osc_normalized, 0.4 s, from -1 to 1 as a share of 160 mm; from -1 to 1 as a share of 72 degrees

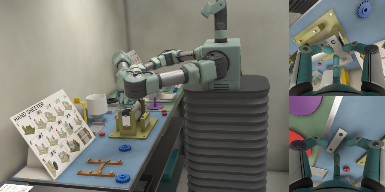R 531 -169 20, 0 0 -100, 8 100 0, 49, tips 0 -33 133, 28 16 133, -28 16 133. L 480 184 162, -1 -1 -100, -1 100 -1, 25, tips 0 25 133, 15 -11 131, -15 -11 131. Base. Camera -42 1666 669, 26 -92 -28, -96 -26 -7

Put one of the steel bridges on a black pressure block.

[0.000, 0.000, 0.000, 0.000, 0.000, 0.000, 0.31, 0.000, 0.000, 0.000, 0.000, 0.000, 0.000, 0.000, 0.000, 0.000, 0.002, 0.001, -0.052, 0.000, 0.000, 0.000, 0.85, 0.000, 0.000, 0.000, 0.000, 0.000, 0.000, 0.000, 0.000, 0.000, 0.000, 0.000, 0.000]
